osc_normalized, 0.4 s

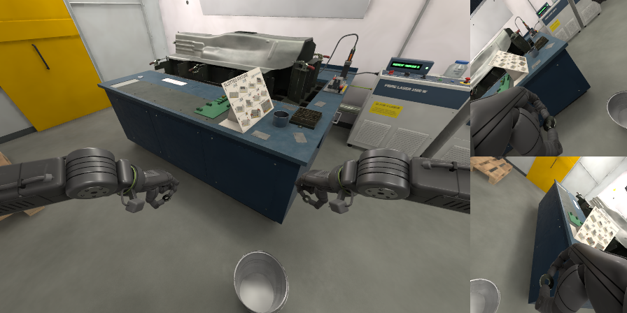R 423 -189 938, 0 -1 -100, 87 50 -1, 8, tips 14 24 91, 15 52 92, 6 37 54, -8 36 48, -18 35 44. L 425 182 937, 0 0 -100, -86 50 0, 9, tips 15 -24 91, 15 -53 91, 5 -38 54, -9 -35 48, -18 -35 43. Base. Head 0 40. Camera 136 -1 1329, 76 0 -64, 0 -100 0

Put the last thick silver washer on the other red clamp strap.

[0.001, -0.003, -0.001, 0.000, 0.000, 0.000, 1.00, 0.000, 0.000, 0.000, 0.000, 0.000, 0.000, 0.000, 0.000, 0.000, 0.000, 0.000, 0.000, 0.000, 0.000, 0.000, 0.001, -0.003, 0.000, 0.000, 0.000, 0.000, 1.00, 0.000, 0.000, 0.000, 0.000, 0.000, 0.000, 0.000, 0.000, 0.000, 0.000, 0.000, 0.000, 0.000, 0.000, 0.000, -0.258, -0.694, 0.195, 0.000, 0.000]
